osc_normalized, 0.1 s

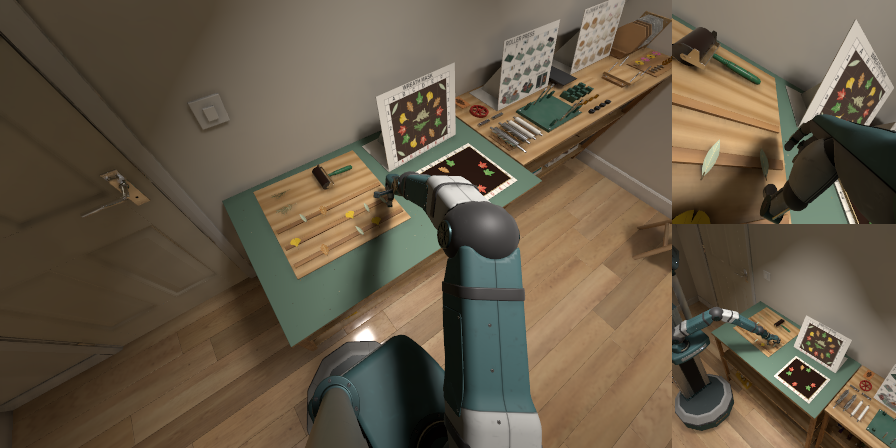R 434 591 50, -1 0 -100, 57 82 0, 37, tips 16 11 116, 16 83 117, 7 44 74. Base. Head 58 60. Camera -25 230 788, 27 42 -87, 85 -53 0

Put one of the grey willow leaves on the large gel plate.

[0.000, 0.000, 0.000, 0.000, 0.000, 0.000, 0.47, -0.001, 0.008, -0.002, 0.001, -0.019, 0.000, 0.000, 0.000, 0.000, 0.000, 0.000, 0.000, 0.000, 0.000]
